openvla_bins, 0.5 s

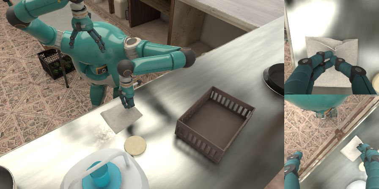R -249 -216 939, 0 70 71, 99 11 -10, 126, tips 0 -75 146, 12 74 147, -12 74 147. L -70 55 1029, 0 70 72, 59 58 -56, 0, tips 0 5 146, 12 -5 147, -12 -3 146. Camera 816, 0 -70 -71

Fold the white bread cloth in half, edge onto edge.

94 159 136 128 108 108 196 128 141 128 128 112 128 128 112 128 96 122 90 128 128 128 0 128 128 128 128 128 128 128 128 128
